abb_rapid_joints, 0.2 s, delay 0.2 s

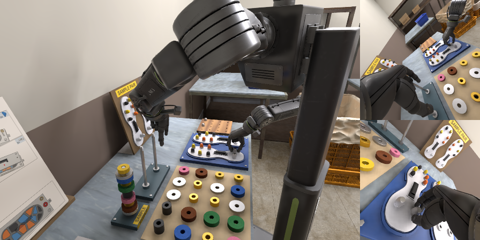R joints -27 24 -56 120 -40 -61 54, 185 -25 43, 0 0 -100, 97 25 0, 14, tips 13 24 104, 20 52 105, 5 50 105, -9 36 47, -18 35 42. L joints 72 113 -106 133 108 -36 -59, 263 342 238, 0 0 -100, -54 84 0, 38, tips 13 -5 104, 12 -73 105, 5 -36 63, -9 -33 55, -18 -33 50. Torso joints 876. Base. Camera -195 779 572, 61 -69 -40, -76 -65 -3
T_ROB_R: MoveAbsJ [-27.3,24.0,-55.8,119.9,-39.6,-60.7,53.6], vmax, fine, tool0;
T_ROB_R: g_MoveTo 14.5;
T_ROB_R: Set_thumb [12.7,24.0,104.0];
T_ROB_R: Set_index [19.6,52.5,105.5];
T_ROB_R: Set_middle [4.5,49.6,105.2];
T_ROB_R: Set_ring [-9.0,36.2,46.6];
T_ROB_R: Set_little [-18.4,35.0,42.3];
T_ROB_L: MoveAbsJ [72.5,113.4,-105.5,132.9,108.2,-36.0,-58.9], vmax, fine, tool0;
T_ROB_L: g_MoveTo 37.7;
T_ROB_L: Set_thumb [12.6,-4.6,104.3];
T_ROB_L: Set_index [12.4,-73.5,105.2];
T_ROB_L: Set_middle [5.5,-36.2,62.6];
T_ROB_L: Set_ring [-8.8,-33.4,55.2];
T_ROB_L: Set_little [-18.3,-32.6,49.9];
Set_torso [875.8];
Set_base [0.0,0.0,0.0];

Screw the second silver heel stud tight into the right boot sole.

T_ROB_R: MoveAbsJ [-24.8,27.4,-55.6,125.5,-32.8,-62.6,47.3], vmax, fine, tool0;
T_ROB_R: g_MoveTo 27.5;
T_ROB_R: Set_thumb [12.7,18.7,103.9];
T_ROB_R: Set_index [19.2,59.5,104.5];
T_ROB_R: Set_middle [4.5,60.8,104.3];
T_ROB_R: Set_ring [-8.9,35.2,49.6];
T_ROB_R: Set_little [-18.4,34.0,45.3];
T_ROB_L: MoveAbsJ [72.4,113.3,-105.5,132.9,108.1,-36.0,-58.8], vmax, fine, tool0;
T_ROB_L: g_MoveTo 37.5;
T_ROB_L: Set_thumb [12.2,-3.9,104.3];
T_ROB_L: Set_index [12.2,-74.2,105.3];
T_ROB_L: Set_middle [5.5,-36.2,62.7];
T_ROB_L: Set_ring [-8.8,-33.4,55.3];
T_ROB_L: Set_little [-18.1,-32.6,50.0];
